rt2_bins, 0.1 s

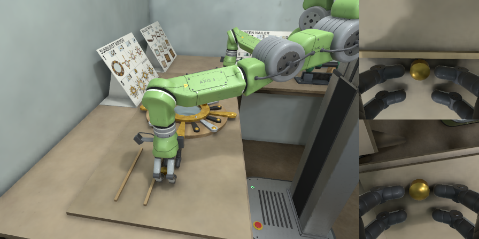R 363 -419 821, 7 -1 -100, 13 99 0, 34, tips 18 -25 131, 18 25 131, -18 25 130, -18 -24 130. L 532 397 822, -7 0 -100, -1 -100 0, 35, tips 18 25 131, 18 -25 131, -18 -25 131, -18 25 131. Base. Camera 420 865 1304, 15 -84 -52, -98 -17 0

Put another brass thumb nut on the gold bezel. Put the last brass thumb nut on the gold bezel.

0 128 129 128 129 127 130 223 128 133 128 128 124 128 128 123 128 128 132 128 129 128 127 128 128 130 223 128 124 128 128 132 128 128 133 128 128 124 128 128 128 128
